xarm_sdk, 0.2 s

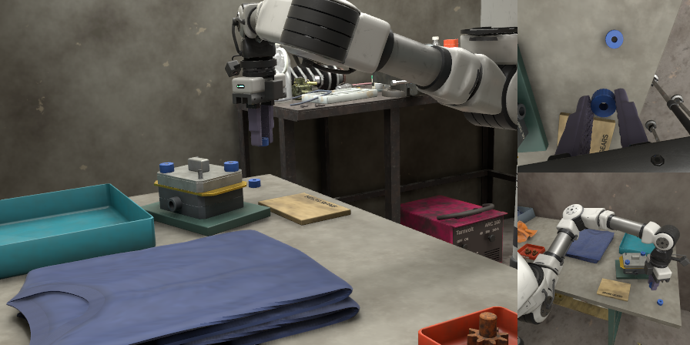R 619 -229 108, 1 -1 -100, -67 -74 0, 24. Base. Camera 696 1056 328, -5 -97 -22, -100 6 -6
arm.set_servo_cartesian([618.7, -228.7, 108.3, 179.9, -0.7, -41.9])
arm.set_gripper_position(183)
base.move(0.0, 0.0, 0.0)

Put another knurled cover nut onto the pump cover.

arm.set_servo_cartesian([627.9, -210.6, 135.8, 179.7, -0.5, -20.0])
arm.set_gripper_position(0)
base.move(-0.1, 0.2, 0.0)
